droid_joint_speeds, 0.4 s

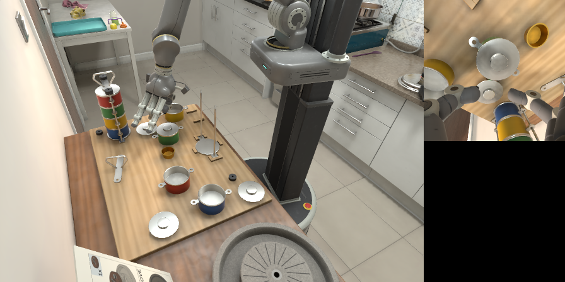R joints 0 36 4 122 -7 14 -49, 552 42 110, 18 4 -98, 59 80 14, 42, tips 0 -34 158, 30 121 160, 0 31 160, -30 121 160. Torso joints 855. Base. Camera 569 918 701, -19 -74 -64, -97 24 1

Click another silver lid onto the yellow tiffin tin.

[-0.01, 0.06, -0.18, 0.07, -0.14, -0.58, -0.10, 0.72, 0.000, 0.000, 0.000, 0.000, 0.003, -0.002, 0.000, 0.000, 0.000, 0.000, 0.003, -0.002, 0.000, 0.000, 0.000, 0.000]
